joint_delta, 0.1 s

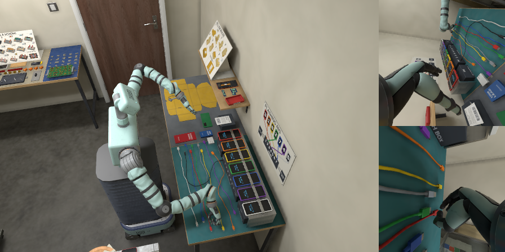R joints 28 49 -27 81 52 -127 102, 442 -506 24, -46 -34 -82, 60 -80 -1, 0, tips 15 29 89, 15 48 90, 5 36 62. L joints 66 94 -63 127 95 -27 -27, 471 218 275, 59 -3 -81, -18 97 -17, 81, tips 13 10 103, 18 -89 104, 3 -90 105. Torso joints 280. Base. Camera 242 -1133 1635, 10 66 -75, 98 -19 -3

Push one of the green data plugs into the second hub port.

R528462532427513439555499t500502500i500500501m500500500 L500500500500501500499500 B500500500
